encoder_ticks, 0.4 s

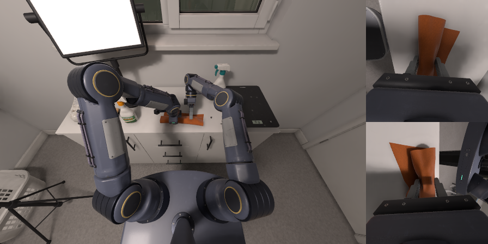R joints -8 78 17 39 -20 110 -63, 507 -50 35, -67 0 -74, -74 0 67, 38. L joints -19 45 4 104 -53 34 -26, 495 53 22, 27 0 -96, 96 0 27, 43. Torso joints 462. Base. Head 0 56. Camera 45 0 664, 56 0 -83, 0 -100 0
1962,2933,2243,2494,1826,3304,1334,38,1833,2558,2091,3233,1445,2438,1752,43,462,0,0,2048,2048,2686

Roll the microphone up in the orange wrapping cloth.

1962,2923,2243,2511,1824,3289,1336,52,1846,2560,2103,3223,1460,2453,1731,27,462,0,0,2048,2050,2684
